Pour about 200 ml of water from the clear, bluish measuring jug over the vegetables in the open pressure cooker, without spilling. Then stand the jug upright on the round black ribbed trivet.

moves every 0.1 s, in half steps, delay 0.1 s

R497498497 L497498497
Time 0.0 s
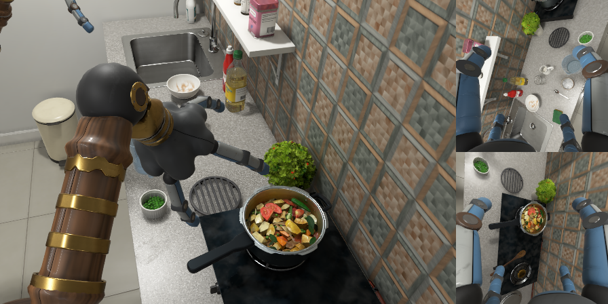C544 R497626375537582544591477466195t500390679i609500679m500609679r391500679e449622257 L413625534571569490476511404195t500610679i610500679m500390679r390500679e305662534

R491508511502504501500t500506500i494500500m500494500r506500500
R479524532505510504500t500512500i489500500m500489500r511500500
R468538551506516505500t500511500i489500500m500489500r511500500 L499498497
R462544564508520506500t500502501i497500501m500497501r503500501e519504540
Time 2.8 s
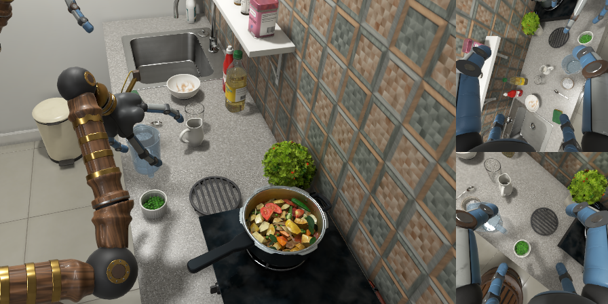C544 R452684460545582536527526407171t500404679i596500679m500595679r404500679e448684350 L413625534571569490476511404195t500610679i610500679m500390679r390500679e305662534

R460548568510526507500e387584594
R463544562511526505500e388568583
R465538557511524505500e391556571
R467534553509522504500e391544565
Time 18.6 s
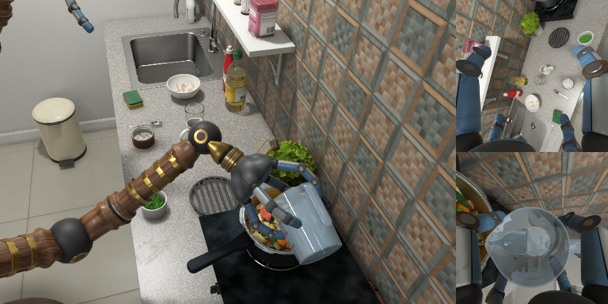C544 R549676386579530446469444423126t500422678i567503679m500567679r436502679e412705381 L413626534571569490476511404195t500610679i610500679m500390679r390500679e305662534

hold
hold
hold
hold
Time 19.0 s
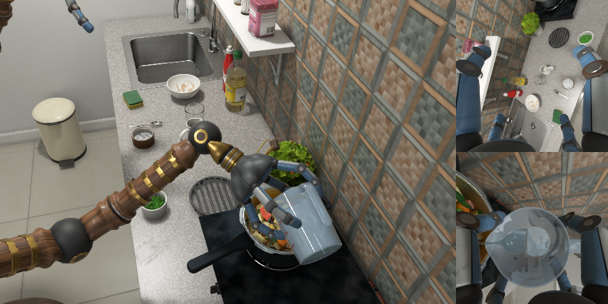C544 R549676386579530446469444423126t500422678i567503679m501567679r436503679e412705381 L413626534571569490476511404195t500610679i610500679m500390679r390500679e305662534

hold
hold
hold
hold
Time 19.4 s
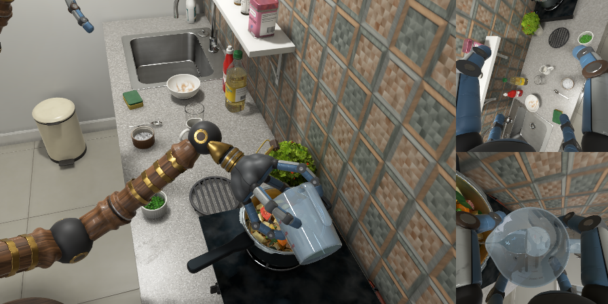C544 R549676386579530446469444423126t500422678i567503679m501567679r436503679e412705381 L413626534571569490476511404195t500610679i610500679m500390679r390500679e305662534

hold
hold
hold
Rt499520499i463500490m497460488
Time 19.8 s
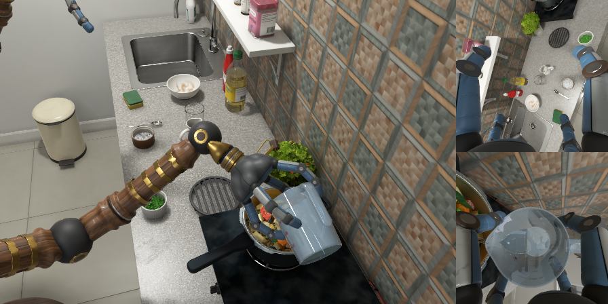C544 R549676386579530446469444423126t500422678i567503679m501567679r436503679e412705381 L413626534571569490476511404195t500610679i610500679m500390679r390500679e305662534

hold
hold
hold
hold
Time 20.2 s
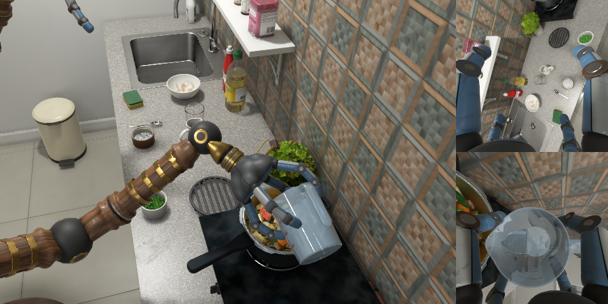C544 R549676386579530446469444423126t500422678i567503679m500567679r436503679e412705381 L413626534571569490476511404195t500610679i610500679m500390679r390500679e305662534

hold
hold
hold
hold
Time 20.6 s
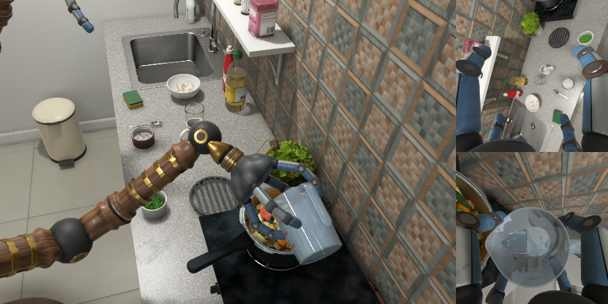C544 R549676386579530446469444423126t500422678i567503679m500567679r436503679e412705381 L413626534571569490476511404195t500610679i610500679m500390679r390500679e305662534

hold
hold
hold
hold
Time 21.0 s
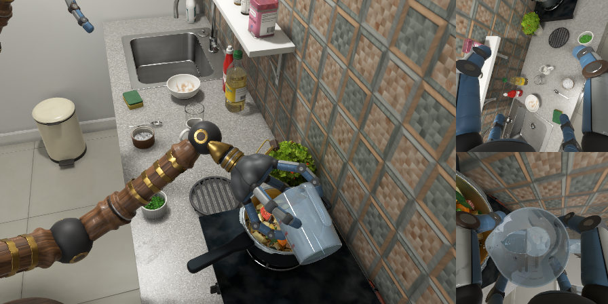C544 R549676386579530446469444423126t500422678i567503679m500567679r436503679e412705381 L413626534571569490476511404195t500610679i610500679m500390679r390500679e305662534

R500498496502500501500
R500502491511500505500
R502506486521500507500
R504504482524500509500i464500491m497459488r538510488e506474516
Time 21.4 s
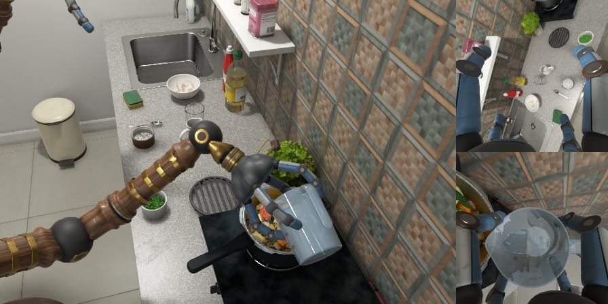C544 R549677386578533447470446421126t500422678i567504679m500567679r436503679e413704381 L413626534571569490476511404195t500610679i610500679m500390679r390500679e305662534

R504500482526500510500
R502490486526500510500
R503482484525500512500m497460488r539510487
R503478484525500512500
